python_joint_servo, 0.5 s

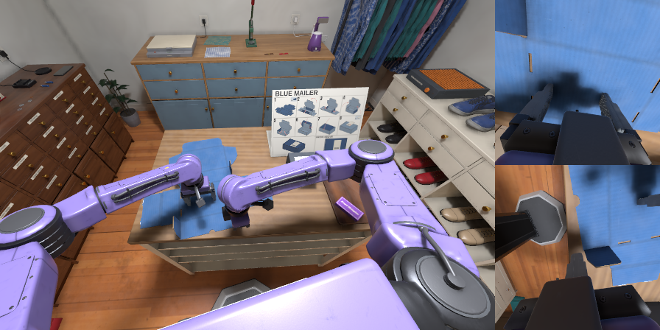R joints 77 35 83 123 -76 -101 33, 346 -55 931, 0 0 -100, 100 -4 0, 0. L joints 78 25 80 87 -75 -88 88, 502 64 875, 1 0 -100, -5 -100 0, 90. Torso joints 828. Base. Head -16 52. Camera 119 -20 1537, 59 -17 -79, -27 -96 0
right.servo_j([1.348, 0.606, 1.447, 2.144, -1.321, -1.758, 0.582])
right.gripper.move(0.000)
left.servo_j([1.353, 0.430, 1.393, 1.510, -1.312, -1.539, 1.530])
left.gripper.move(0.090)
torso.move(0.828)
base.move(0.000, 0.000, 0.000)
head.move(-0.274, 0.907)

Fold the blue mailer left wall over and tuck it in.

right.servo_j([1.356, 0.638, 1.454, 2.120, -1.307, -1.748, 0.520])
left.servo_j([1.339, 0.423, 1.389, 1.493, -1.325, -1.524, 1.517])
